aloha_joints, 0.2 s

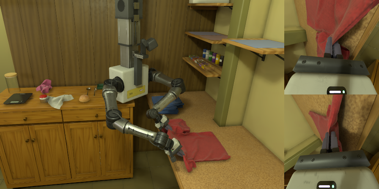R joints 75 37 -81 60 116 -45 -139, 730 -233 77, 43 63 -65, -39 -52 -76, 3. L joints 94 -9 -114 89 60 -102 55, 514 -70 77, 61 46 -64, -42 -49 -76, 3. Torso joints 411. Base. Camera 1279 -1131 891, -65 65 -39, 71 71 2
[1.637, -0.154, -1.992, 1.547, 1.039, -1.780, 0.957, 0.03, 1.306, 0.654, -1.418, 1.054, 2.026, -0.790, -2.423, 0.03, 0.411, 0.000, 0.000, 0.000]

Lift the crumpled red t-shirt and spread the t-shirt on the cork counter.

[1.585, -0.204, -2.005, 1.505, 1.029, -1.782, 0.983, 0.05, 1.270, 0.684, -1.421, 1.052, 2.080, -0.806, -2.505, 0.02, 0.413, 0.000, 0.000, 0.000]
